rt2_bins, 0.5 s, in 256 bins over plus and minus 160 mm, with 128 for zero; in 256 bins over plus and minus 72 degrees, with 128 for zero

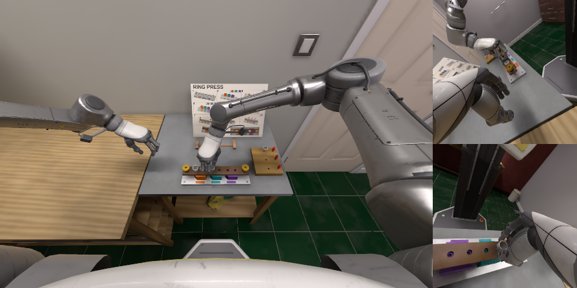R 450 22 80, -2 -1 -100, -82 57 1, 13, tips 16 36 133, 27 66 135, 7 64 135, -11 46 61. L 497 294 122, 0 0 -100, -1 100 0, 35, tips 14 -25 134, 26 -77 135, 7 -76 135, -11 -43 71. Base. Head 0 50. Camera 132 2 608, 64 0 -77, 0 -100 0

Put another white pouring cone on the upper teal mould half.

0 128 127 125 128 128 128 255 128 125 129 128 129 129 128 128 129 128 128 128 128 128 128 128 128 128 169 128 128 128 128 128 128 128 128 128 128 128 128 128 128 128 128 128
